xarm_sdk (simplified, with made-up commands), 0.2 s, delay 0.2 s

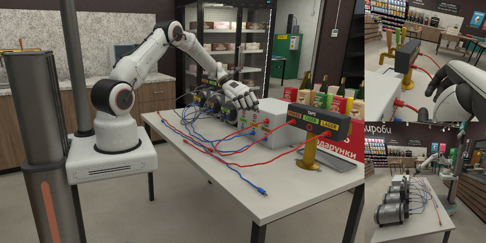R 743 190 1007, 43 -17 -89, 1 -98 19, 15, tips 24 41 155, 24 92 157, 9 62 105, -14 57 94, -30 55 84. Base. Camera 40 -865 1362, 28 91 -32, 95 -30 -1
arm.set_servo_cartesian([743.3, 189.8, 1007.5, 167.8, -25.0, 6.0])
arm.set_gripper_position(95)
arm.move_thumb(23.7, 40.7, 154.8)
arm.move_index(24.4, 92.5, 156.7)
arm.move_middle(9.3, 62.0, 104.8)
arm.move_ring(-13.7, 57.4, 93.9)
arm.move_little(-30.2, 55.5, 84.1)
base.move(0.0, 0.0, 0.0)

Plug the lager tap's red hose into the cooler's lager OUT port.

arm.set_servo_cartesian([742.9, 194.1, 1006.9, 167.4, -25.0, 6.0])
arm.set_gripper_position(91)
arm.move_thumb(23.8, 40.7, 154.8)
arm.move_index(24.2, 91.5, 156.7)
arm.move_middle(9.2, 62.1, 104.2)
arm.move_ring(-13.9, 57.4, 93.6)
arm.move_little(-30.3, 55.5, 83.4)
base.move(-2.0, 84.4, -0.1)
